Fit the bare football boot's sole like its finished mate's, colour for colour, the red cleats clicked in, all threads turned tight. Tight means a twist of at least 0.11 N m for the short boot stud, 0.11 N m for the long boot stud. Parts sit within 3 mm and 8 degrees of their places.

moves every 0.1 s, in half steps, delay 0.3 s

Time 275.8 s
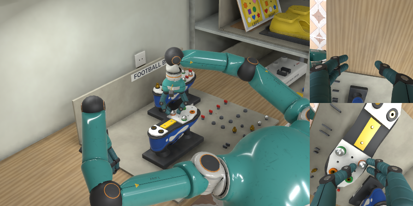C530 R509727623496600500401496510019t500481646i512518647m488518647e583689632 L448726534500600500418500558062t500540645i512461646m488461647e461698468

Rt500501499i500498499m500499499
R500502500500502500500t500508496i500493497m500494497
Rt500516492i500487494m500488494
R500500500500502500500t500521489i500483492m500483492
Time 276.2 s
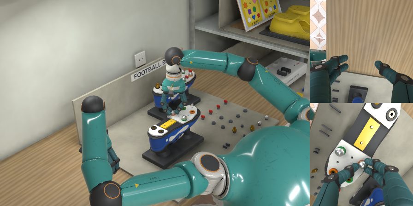C530 R508727623496600500401496511011t500486647i512515648m488513648e583689632 L448726534500600500418500558062t500540645i512461646m488461647e461698468

R500498500500506500500i500484493m500484493
R500498500500524500500
R500498500500546500500
R503498500500556500500
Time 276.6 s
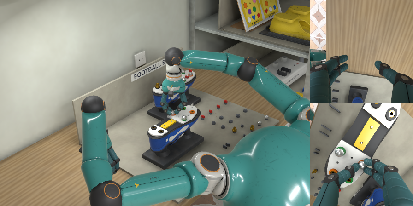C530 R508728623496600501401496513008t500488645i512513646m488512646e583689632 L448726534500600500418500558062t500540645i512461646m488461647e461698468

R501498498500556500500
R501498498500546500500
R500498500500534500500
R502498501500518500500
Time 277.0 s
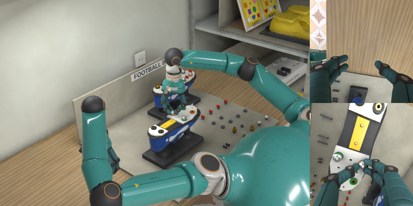C530 R509728623496600502410496544007t500488644i512513646m488511646e583688631 L448726534500600500418500558062t500540645i512461646m488461647e461698468

hold
hold
R502498501500532500500
R502498501500560500500
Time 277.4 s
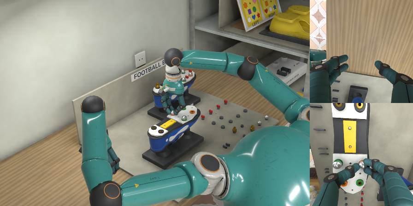C530 R509728623497600502421496561007t500488644i512513646m488512646e583688631 L448726534500600500418500558062t500540645i512461646m488461647e461698468

R503498502501556498500t500518491m500482492
R505498504501538498500t500517492i500487494m500480491
R506498505500520500500
hold
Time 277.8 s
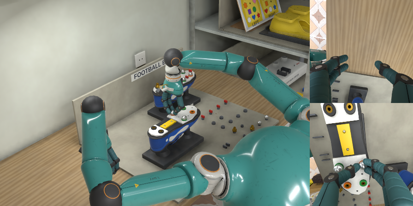C530 R508728622497600503440496580006t500489644i512511646m488514647e582687630 L448726534501600500418500558062t500540645i512461646m488461647e461698468

Ri500489495m500478490
hold
hold
R506500505501500498500t500508497i500495498m500488496
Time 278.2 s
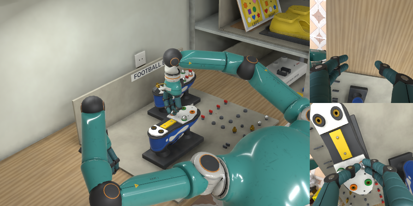C530 R508727622497600503450496586006t500490644i512510646m488515647e582687630 L448726534501600500418500558062t500540645i512461646m488461647e461698468

R506500505501496498500t500501500i500501500m500499500
R505500506501490498500t500499500i500502500m500501500
R504502505501486498500t500497500i500503500m500502500
R502502504500486500500t500497499i500504500m500503499
R500502503500488500500t500492500i500509500m500507499
Rt500492501i500511501
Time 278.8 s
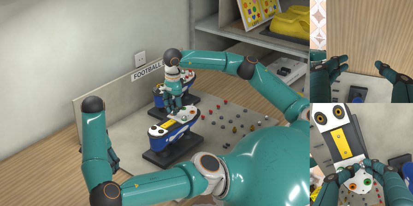C530 R508727622497600504445495583010t500487644i512512646m488517648e582687630 L448726534500600500418500558062t500540645i512461646m488461647e461698468

Ri500509501m500503500
Rt500496501i500504501
Ri500500501
Rt500502500i500496500m500496499
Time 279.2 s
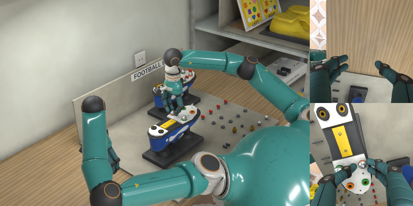C530 R508727623497600504440495580026t500479645i512522646m488523647e582687630 L448726534500600500418500558062t500540645i512461646m488461647e461698468

R498496499i500498499
R498492499t500510497i500493497m500491497
R500484500t500502499i500497499m500498499
R501476498t500508497i500492498m500493498
R510474490498500499500t500499501i500501501m500501501
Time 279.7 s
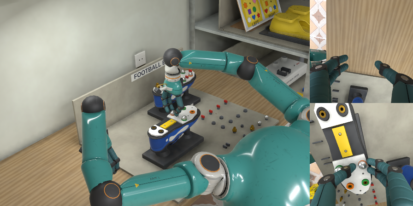C530 R508727623497600504440495580024t500479645i512521647m488520646e582687630 L448726534500600500418500558062t500540645i512461646m488461647e461698468

R520476480t500506499i500497500m500496500e513478500
R533478470497500498500t500494503i500504502m500504502e529464502
R542484462497500498500e532470507
R541500463497500498500t500494502i500503501e530486513
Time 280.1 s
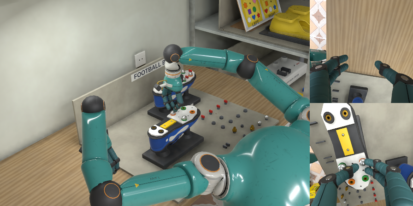C530 R509722621498600503440496580013t500486643i512516645m488515645e583683629 L448726534500600500418500558062t500540645i512461646m488461647e461698468

R531514473497500498500
R517518485497500498500
R505518494
R500510497
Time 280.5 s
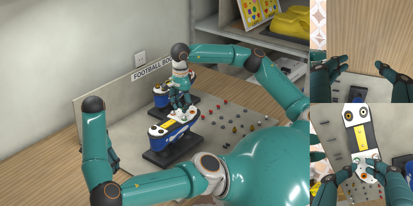C530 R518720614499600501440499580020t500481646i512518647m488518647e589679631 L448726534500600500418500558062t500540645i512461646m488461647e461698468

R501504498
hold
hold
hold
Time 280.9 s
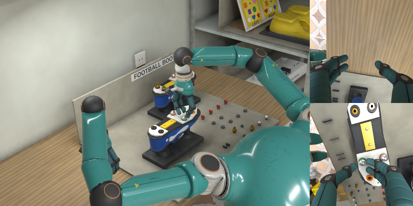C530 R519723612500600500440500580020t500481646i512518647m488518647e590680632 L448726534500600500418500558062t500540645i512461646m488461647e461698468

R499500502500498500500
R499500502500494500500
R500500500500488500500
R500500500500476500500
R502506501502442501500
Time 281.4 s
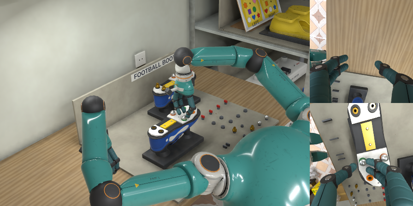C530 R519723612500600500439500579020t500481646i512518647m488518647e590681632 L448726534500600500418500558062t500540645i512461646m488461647e461698468

R500510503502412501500
R499512504500398503500
R500514503500400503500e506520512
R502514504500428503500
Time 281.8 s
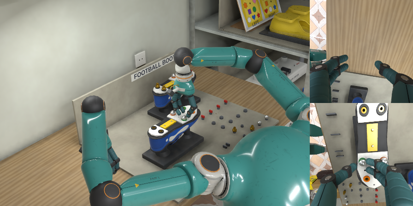C530 R519724612499600500423499563020t500481646i512518647m488518647e590682633 L448726534500600500418500558062t500540645i512461646m488461647e461698468

R503512502500462503500
R502506501500484503500
R500502500
hold
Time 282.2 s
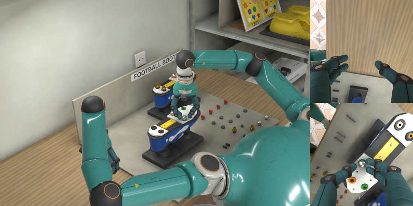C530 R519727613497600500400497498020t500481646i512518647m488518647e591687636 L448726534500600500418500558062t500540645i512461646m488461647e461698468

hold
Rt500506500i500495500m500495500
hold
R500500500500502500500t500506500i500495500m500494500
Rt500506500i500495500m500494500
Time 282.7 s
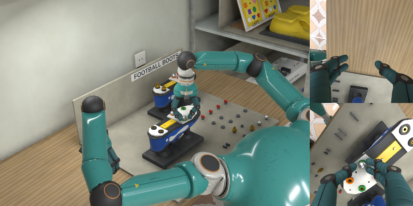C530 R520727613496600500400496494020t500481646i512518647m488518647e591688636 L448726534500600500418500558062t500540645i512461646m488461647e461698468

R500500500500502500500t500505498i500497499m500496499
Rt500512494i500491496m500491496
Rt500519489i500485493m500485492
R501500498500502500500t500520489i500484493m500485493
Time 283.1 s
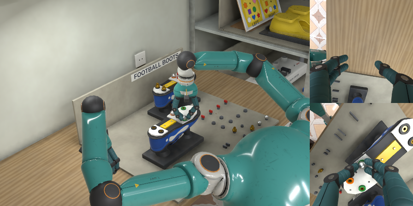C530 R519727613496600500400496495011t500486646i512514647m488514647e591687636 L448726534500600500418500558062t500540645i512461646m488461647e461698468

Rt500521489i500483493m500485493
R500498500500504500500t500520490
R500498500500524500500
R501498498500548500500
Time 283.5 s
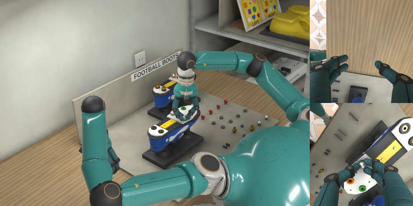C530 R520728613496600500400496497007t500488645i512513646m488512646e591687636 L448726534500600500418500558062t500540645i512461646m488461647e461698468

R500498497500556500500
R500498497500556500500
R500498500500546500500
R502500501500534500500i500485493m500482492
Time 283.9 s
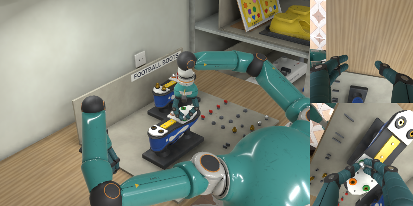C530 R520728613496600500402496520007t500488645i512513646m488512646e591686636 L448726534500600500418500558062t500540645i512461646m488461647e461698468

R502500504503520500500
R502500504
hold
Ri500487494m500480492
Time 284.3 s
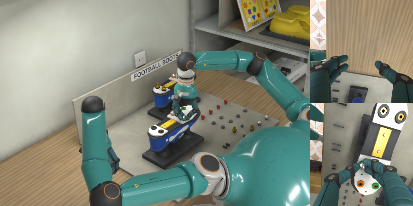C530 R519728612496600501412496547007t500488645i512511646m488515647e591685635 L448726534500600500418500558062t500540645i512461646m488461647e461698468

hold
hold
R504498505500532500500
R504498505500560500500e506482495
R504498505501556498500t500518491m500478490
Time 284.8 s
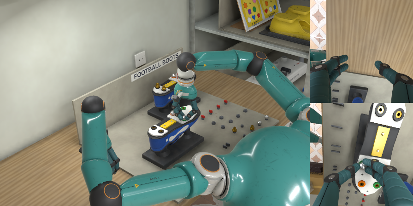C530 R519728612496600502413495548007t500489645i512511646m488515647e591685635 L448726534500600500418500558062t500540645i512461646m488461647e461698468

R504500505501536498500
R505504506501518498500t500512495i500493497m500480491
Rt500506498i500496498m500483493
Rt500502500i500500499m500487495
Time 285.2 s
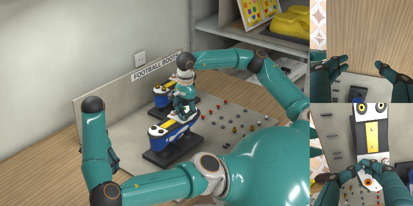C530 R519727612497600503435495576000t500494642i512507645m488513647e591682634 L448726534500600500418500558062t500540645i512461646m488461647e461698468

Rt500498501i500504500m500490496
hold
Ri500504501m500491497
Rm500493498
Ri500501500m500498499
R506506505500496497500m500501500
R507506508500488497500t500498500i500502500m500502500
R507506508501474498500t500496500i500504500m500503500
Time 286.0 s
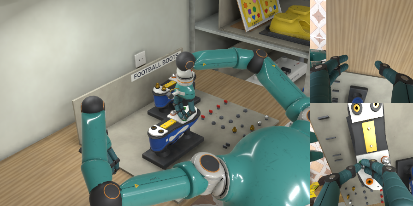C530 R519727612497600503437495578002t500491643i512507644m488513647e591682634 L448726534501600500418500558062t500540645i512461646m488461647e461698468

R506506509501444498500t500495500i500505500m500504500
R503504510500416497500t500492501i500509501m500505500
R501504508500402497500t500491502i500511503m500504500
R501504506500402500500t500494502i500511503m500501500
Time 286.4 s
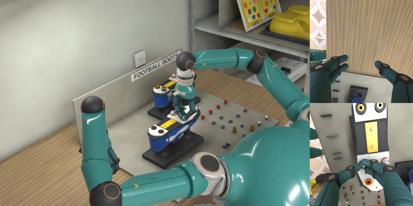C530 R519727612496600503426495567006t500489643i512509644m488516646e591684635 L448726534501600500418500558062t500540645i512461646m488461647e461698468

R499502502500430500500t500498501i500505502m500499500e504510505
R500500500500462500500i500500501
R501500498500484500500i500498500
hold
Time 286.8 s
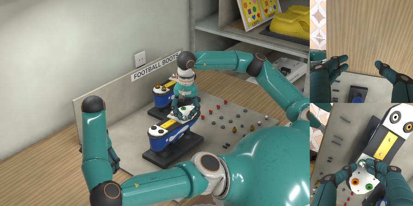C530 R520727613496600500400496505022t500480645i512520647m488520646e591688636 L448726534500600500418500558062t500540645i512461646m488461647e461698468

hold
hold
Rt500505500i500494500m500495500
hold
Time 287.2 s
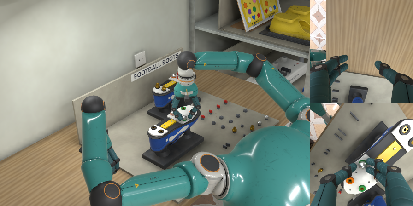C530 R520727613496600500400496494021t500481645i512519647m488519646e591688637 L448726534500600500418500558062t500540645i512461646m488461647e461698468

R500500500500502500500t500505500i500494500m500495500
Rt500505500i500497500m500495500
Rt500502500i500499499m500501500
R502500501t500507497i500493497m500494498
R502500501500502500500t500514493i500487495m500488495
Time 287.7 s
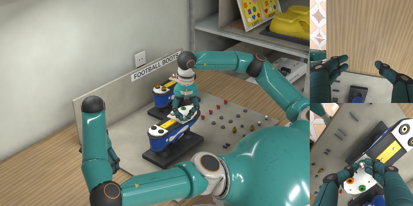C530 R520727613495600500400495495012t500486646i512514647m488515647e591688636 L448726534500600500418500558062t500540645i512461646m488461647e461698468

Rt500517491i500484493m500485493
R500500500500502500500m500487494
R500500500500506500500t500517492i500483493m500487495
R500500500500524500500
R500500500500546500500
